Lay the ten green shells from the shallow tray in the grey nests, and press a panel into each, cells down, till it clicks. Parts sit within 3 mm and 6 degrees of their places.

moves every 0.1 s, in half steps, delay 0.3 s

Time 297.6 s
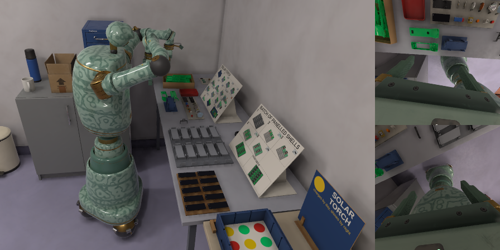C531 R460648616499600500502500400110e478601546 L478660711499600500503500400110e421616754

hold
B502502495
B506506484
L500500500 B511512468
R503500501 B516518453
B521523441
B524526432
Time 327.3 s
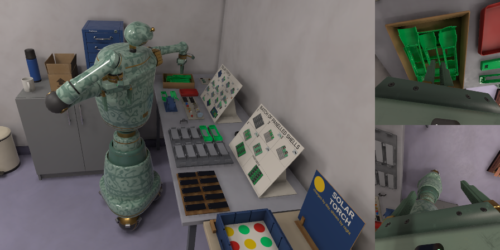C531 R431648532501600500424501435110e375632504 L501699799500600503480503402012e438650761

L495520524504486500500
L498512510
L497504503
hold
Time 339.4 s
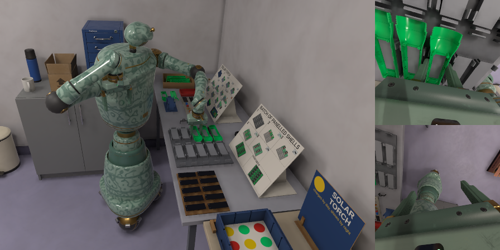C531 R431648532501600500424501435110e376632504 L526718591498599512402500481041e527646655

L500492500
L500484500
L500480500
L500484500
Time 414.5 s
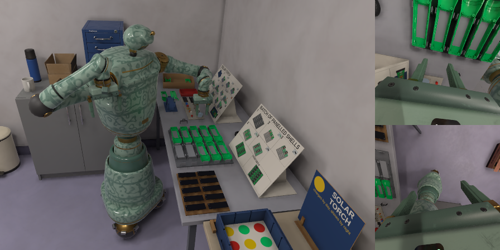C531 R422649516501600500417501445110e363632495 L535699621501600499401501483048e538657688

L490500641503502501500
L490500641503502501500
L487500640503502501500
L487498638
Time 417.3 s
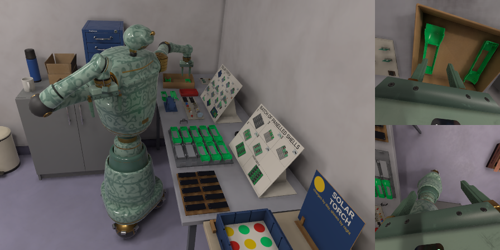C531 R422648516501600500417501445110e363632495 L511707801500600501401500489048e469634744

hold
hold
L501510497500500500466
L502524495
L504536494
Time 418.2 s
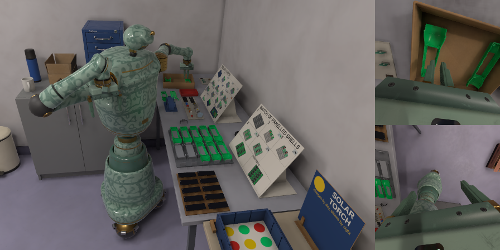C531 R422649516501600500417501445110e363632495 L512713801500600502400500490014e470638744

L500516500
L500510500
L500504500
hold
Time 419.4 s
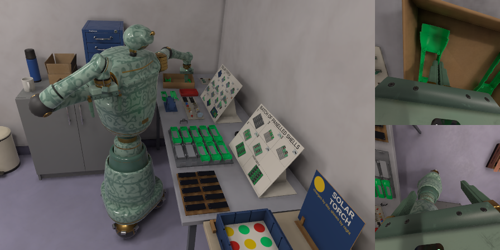C531 R422649516501600500417501445110e363632495 L512721801501600502400501491001e472643744

L499462498
L499442498
L498420496
L506418469
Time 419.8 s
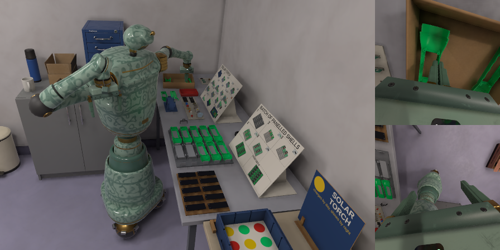C531 R422649516501600500417501445110e363632495 L512718801501600502400501491001e471642744

L521434422500500500500
L532458385500498500500
L537482365500498500500
L537496361
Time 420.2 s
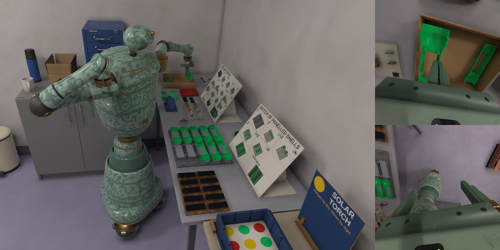C531 R422648516501600500417501445110e363632495 L513703796501600502400501490001e466632744

L536502359
L533500358498498501500
L531500357500498500500
L526500357
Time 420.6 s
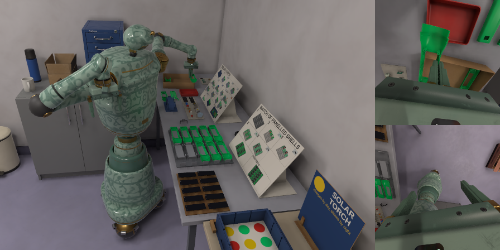C531 R422649516501600500417500445110e363632495 L520699769500600504401501490001e457619742

L526502357e535482496
L524502355498498501500e548492500
L522502356e560494499
L517500356500498500500e572500496
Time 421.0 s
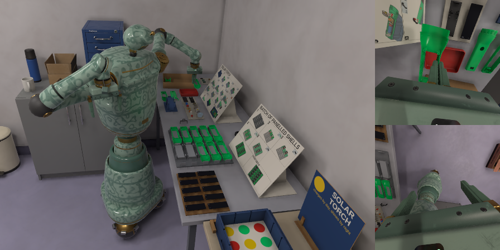C531 R422649516501600500417501445110e363632495 L526699739500600505401501489001e461611740

L515500355e583512496
L512500354500498500500e595526493
L512502354e606546490
L508502355
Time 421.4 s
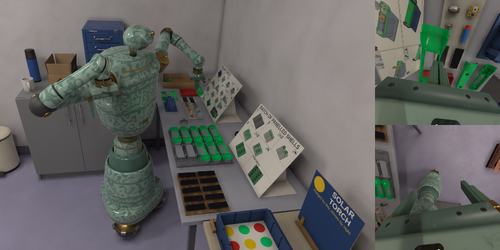C531 R422649516501600500417501445110e363632495 L530699710500600505401500487001e473609739

L506500354499498498500
L501500354
L500500355500498500500
L499502357e616654395
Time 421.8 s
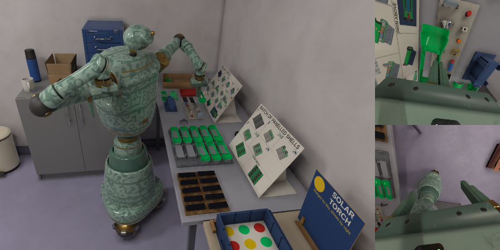C531 R422649516501600500417501445110e363632495 L532699680499600506401500486001e494618737

L498500356500496500500e607622368
L494500353
L491498354
L489498355
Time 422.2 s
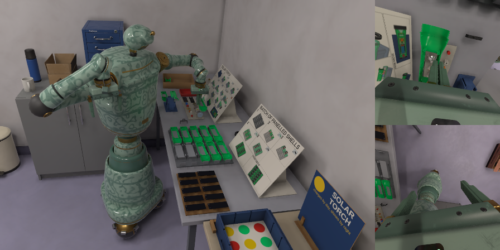C531 R422649516501600500417501445110e363632495 L531699650499600506401500485001e520647722

L485500357500498500500
L483500357e528510349
L481500358e512510354
L479500357498498501500e498506356
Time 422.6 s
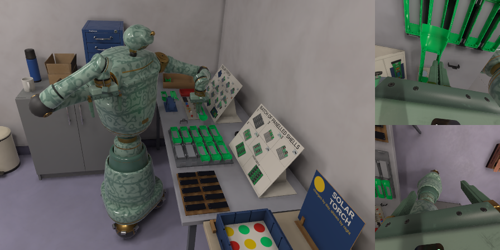C531 R422649516501600500417501445110e363632495 L529699620499600507401500484001e537658690

L477500358e484502359
L476500360500498500500e470500363
L471502360e456500364
L471504360497498499500e442500368
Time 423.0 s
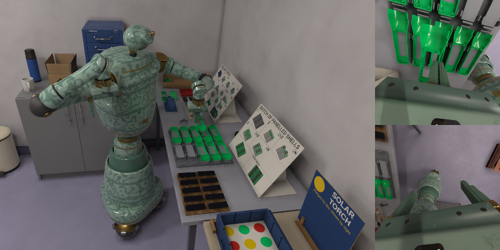C531 R422649516501600500417501445110e363632495 L525699590498600509401500483001e540659658

L471504360497496499500e426498371
L475516378e420504388
L481536408e426514418
L490548446497500499500e446524453
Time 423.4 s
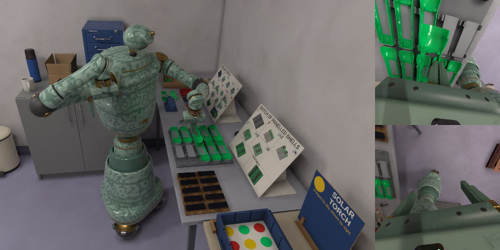C531 R422649515501600500417500445110e363632495 L519699561498600510402500482001e531658629

L497546477
L502534495
L503520501
hold
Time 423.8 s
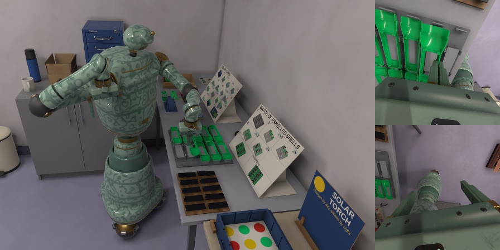C531 R422649515501600500417501445110e363632495 L515706543498599510402500481001e516659611

L501502502
hold
hold
hold
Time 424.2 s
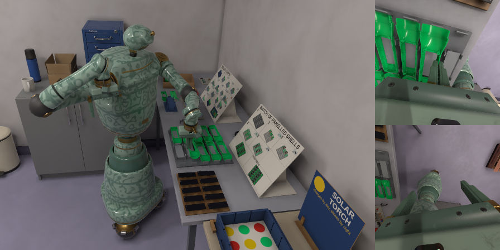C531 R422649515501600500417501445110e363632495 L515710543499600509402500481001e514662610

L498506505
L497514508
L498520505
L499520503
L500520500498500501500
L500520500
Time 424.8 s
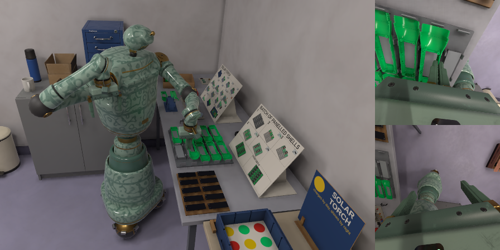C531 R422649515501600500417501445110e363632495 L515712544499600509402500481001e515663611

L500516500
L498510501
L498506501
hold
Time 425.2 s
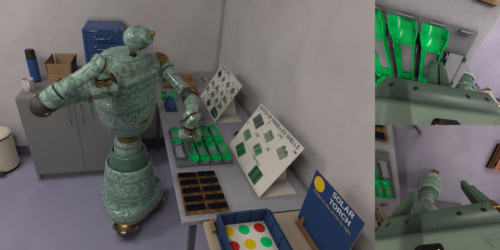C531 R422649515501600500417501445110e363632495 L515716544498600508402500481001e514666612

hold
hold
L501498502500500500511
hold
hold
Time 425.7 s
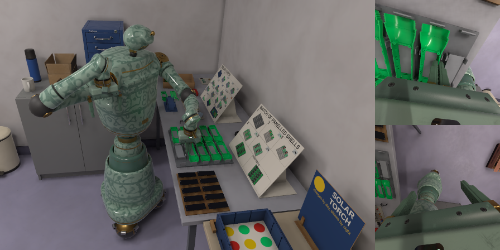C531 R422649515501600500417501445110e363632495 L515717544498600508402500481001e514667612

hold
L499494498
L499482498
L499466498
L501448497
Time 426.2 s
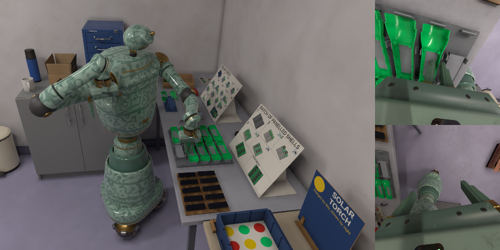C531 R422649515501600500417501445110e363632495 L515717544498600508402500481012e514667612

L504436509500494500500
L511428530500488500500
L522442567501476497500
L532466606501464497500
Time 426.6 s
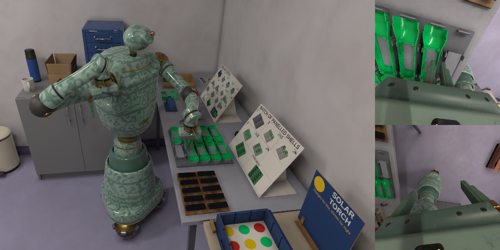C531 R422649515501600500417501445110e363632495 L515711544498600508402500481012e515663611

L536488632502456499500e582492624
L536496641502454499500e571492633
L533500645504452500500e556490637
L530502644504452500500e542486641
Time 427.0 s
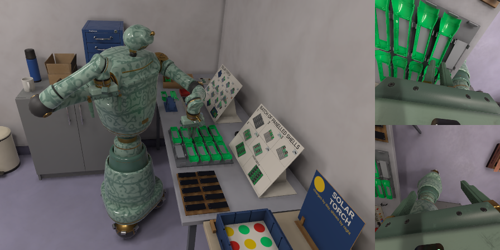C531 R422649515501600500417501445110e363632495 L519699556499600507406502466012e528658623

L528502644504452500500e527484643
L525502646504452498500e515482643
L520500646504452498500e501482647
L516500645504454498500e484480648
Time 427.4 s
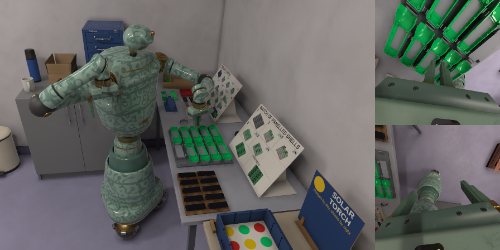C531 R422649515501600500417501445110e363632495 L527699585498600507423503437012e540656651

L512500647504454500500e469476648
L508500648504452500500e453472650
L504500648504452498500
L499500648504452498500
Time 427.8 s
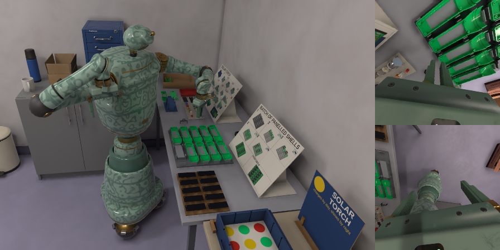C531 R422649515501600500417501445110e363632495 L531699614497600507448505415012e541653682

L495500648504454498500
L490500647504454498500
L484500648506454498500
L479500646506452498500
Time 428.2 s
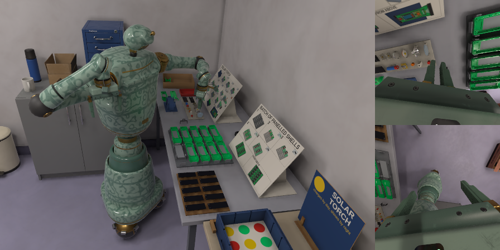C531 R422649516501600500417501445110e363632495 L533699644495600507480506402012e528646712

L475500643504452498500
L471498642504454498500e361432546
L467498642504454498500e365448529
L461498640504454498500e370460516
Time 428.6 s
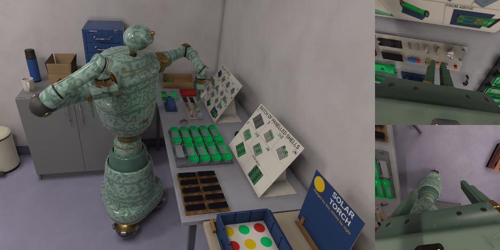C531 R422649516501600500417501445110e363632495 L530699674495600508513509401012e503631735

L458498637504454498500e380468505
L453498637504454498500e389474495
L448500635506454498500e400484490
L445500632506454498500e411492485
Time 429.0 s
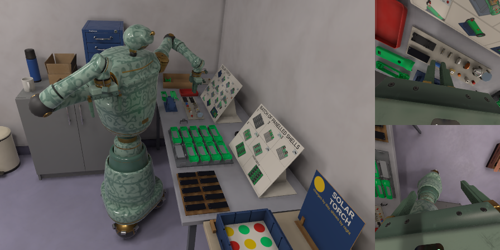C531 R422648516501600500417501445110e363632495 L524699704493599508545510411012e474619742

L440498631506454498500e422496485
L437498629504454498500e435500484
L435500625504454498500e456488484
L434502617504456500500e496444480
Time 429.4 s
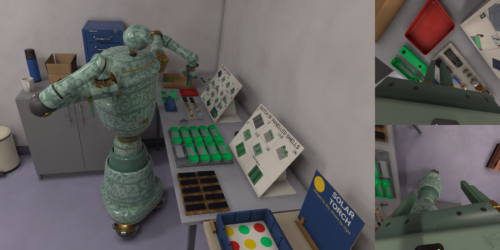C531 R422649516501600500417501445110e363632495 L514699732493599508572511431012e453615740

L433498613506458500500e522424480
L430496616507456497500e520448485
L424498619506454498500
L420500618506454498500
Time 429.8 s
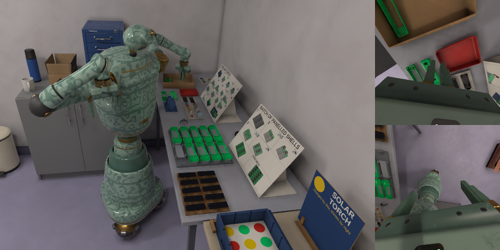C531 R422648516501600500417501445110e363632495 L500699758491599507591511459012e444611737

L424508608506458498500
L441526586504468498500
L461538558504478498500
L482540529503488501500
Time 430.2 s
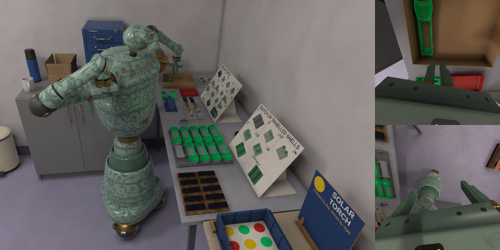C531 R422649516501600500417501445110e363632495 L485699783491599508599510491012e445607736

L494532511
L503520501
L504510498
L502504499500500500500
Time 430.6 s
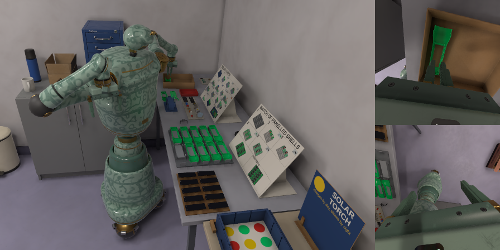C531 R422648516501600500417501445110e363632495 L475705796490599508599509509012e446616739

hold
hold
hold
L505510502500500494500
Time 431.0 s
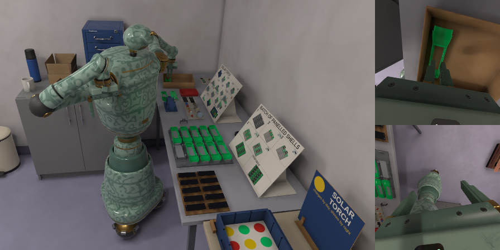C531 R422649516501600500417501445110e363632495 L475708796490599508599509509012e446617739

L509522505500500489500
L511534511501500487500
L511540511501500487500
L508538508
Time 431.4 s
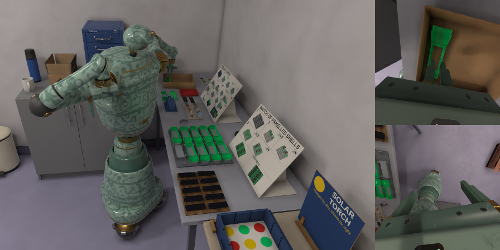C531 R422649515501600500417501445110e363632495 L476710797493599508599507509012e446618740

L504532505
L501522502
L498516501
L498508501
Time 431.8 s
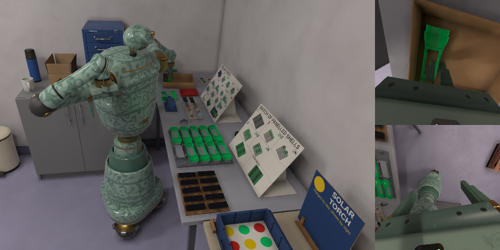C531 R422648516501600500417501445110e363632495 L478717799500600508600500509012e445626741

L500504500
L500502500499498498500
hold
L498500501500500500500
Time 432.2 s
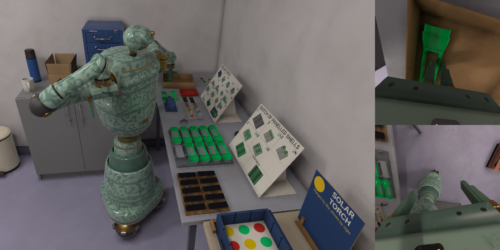C531 R422649516501600500417501445110e363632495 L478720799499600508600500509012e445629741

hold
L500500500500500500487
hold
hold
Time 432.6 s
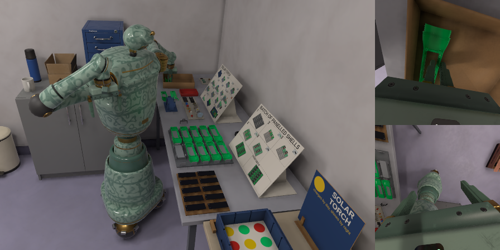C531 R422649516501600500417501445110e363632495 L478721799500600508600499510012e445629741

L500498500
hold
L500494500
L500486500
